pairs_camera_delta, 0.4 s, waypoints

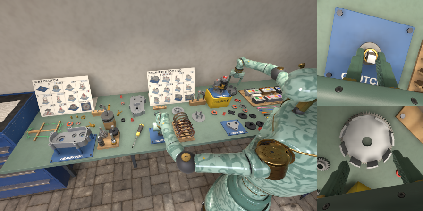R 709 -215 1369, 1 74 67, 87 32 -37, 75. L 15 181 1024, -5 49 87, 99 -11 12, 22. Base. Camera 865, -1 -75 -67

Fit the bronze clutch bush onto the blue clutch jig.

R: position x=+0 y=+0 z=+0 | L: position x=+0 y=+5 z=+5 grip=-22 | base forward=+0 left=+0 turn_left=+0.0
